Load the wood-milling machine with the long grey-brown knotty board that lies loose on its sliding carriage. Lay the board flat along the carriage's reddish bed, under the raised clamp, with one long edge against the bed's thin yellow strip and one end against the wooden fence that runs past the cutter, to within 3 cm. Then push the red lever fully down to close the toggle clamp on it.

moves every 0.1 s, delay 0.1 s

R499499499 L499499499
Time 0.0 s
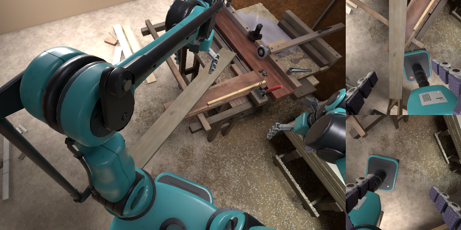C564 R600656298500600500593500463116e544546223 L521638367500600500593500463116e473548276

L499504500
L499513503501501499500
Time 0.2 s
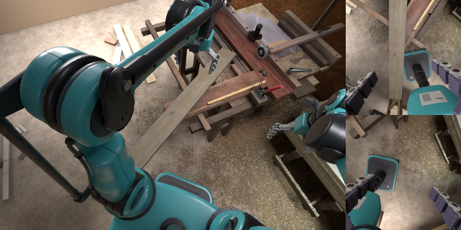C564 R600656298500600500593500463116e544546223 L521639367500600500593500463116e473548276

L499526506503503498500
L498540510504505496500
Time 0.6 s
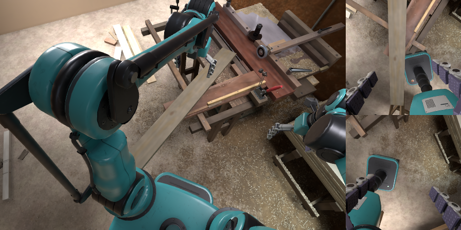C563 R600656298500600500593500463116e544546223 L521653371504600504591498458116e475549280

L498560515506506495500
R500498499 L498561515506506495500
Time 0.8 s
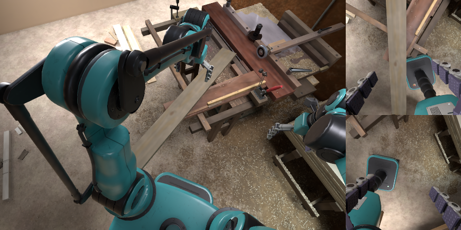C564 R600656298500600500593500463116e544546223 L521663374507599507589497455116e477551285

L498561515506506495500
L498561515506506495500
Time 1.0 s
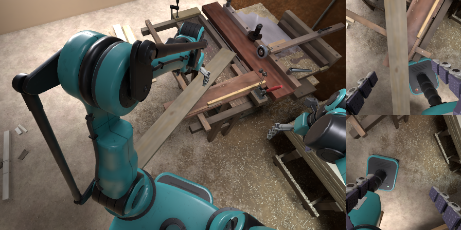C564 R600656298500600500593500463116e544546223 L521671376510599509588496452116e479553291

L497561515506506495500
L497561515506507495500
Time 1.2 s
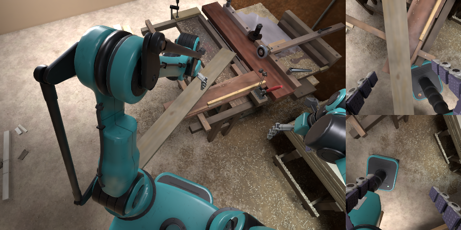C564 R600656298500600500593500463116e544546223 L520682379513598512586495449116e481557298

L498560515506507495500
L498560514506506495500
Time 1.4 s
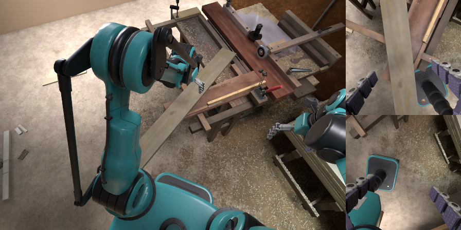C564 R600656298500600500593500463116e544546222 L520692381517597515584494445116e483562306

L498557512505505496500
L498554509504504497500
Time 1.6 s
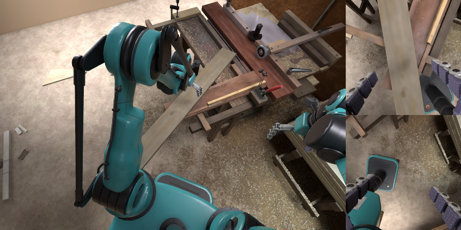C564 R600656298500600500593500463116e544546222 L520702384520596517582494443116e485568313

L499546506503503498500
L500537502501502498500
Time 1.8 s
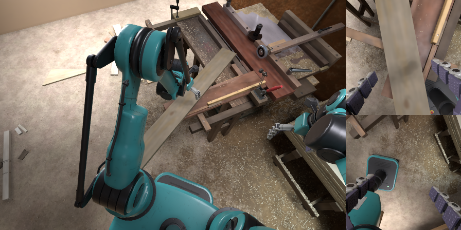C564 R600656298500600500593500463116e544546222 L520711385522596519580494441116e486574319

L500524500
L500512499
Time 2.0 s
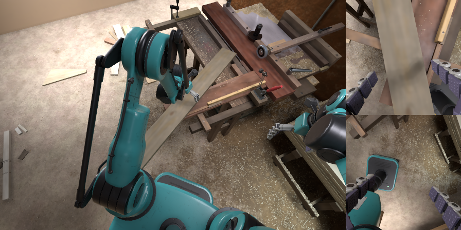C564 R600656297500600500593500463116e544546222 L520716385523595519580493440116e487578323

hold
L499500499
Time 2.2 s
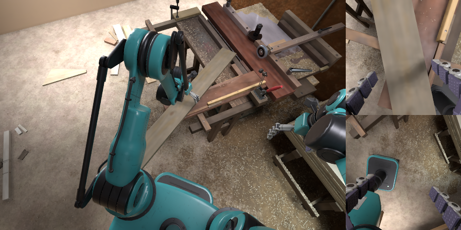C564 R600656297500600500593500463116e544546222 L520718385523595519580493440116e487579324

hold
hold
hold
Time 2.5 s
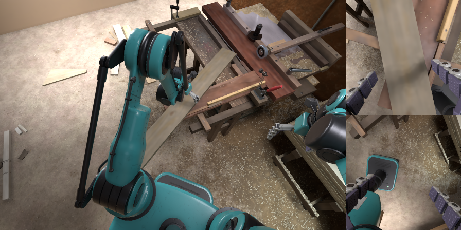C564 R600656298500600500593500463116e544546222 L520718385523596519580493440116e487579324

hold
L500497499
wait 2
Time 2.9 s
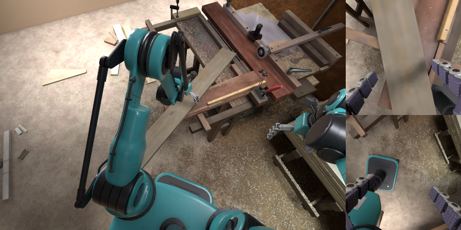C564 R600656298500600500593500463116e544546222 L520717385523596519580493440116e487579324

hold
L499499499
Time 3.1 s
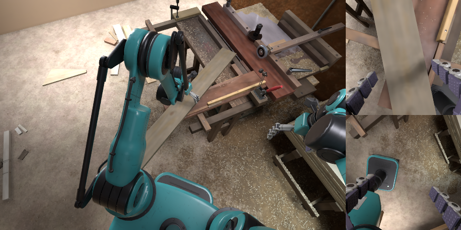C564 R600656298500600500593500463116e544546222 L520717385523596519580493440116e487579324

L500504498
L500510497
L500516497501500500500
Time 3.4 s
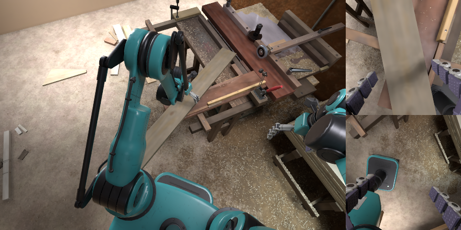C564 R600656298500600500593500463116e544546222 L520718385523596519580493440116e488580324

L500518498
L500518497
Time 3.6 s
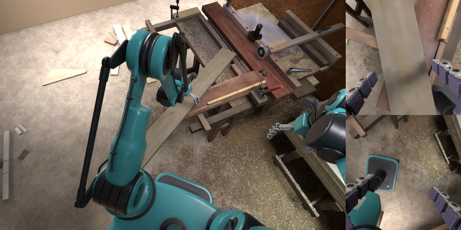C564 R600656298500600500593500463116e544546222 L520721385523595519580493440116e489582326

L500516497
L500511497
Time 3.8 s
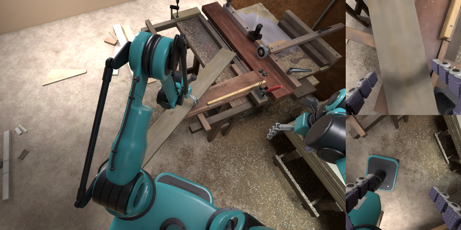C564 R600656298500600500593500463116e544546222 L520724384523595520580493440116e489585328

hold
hold
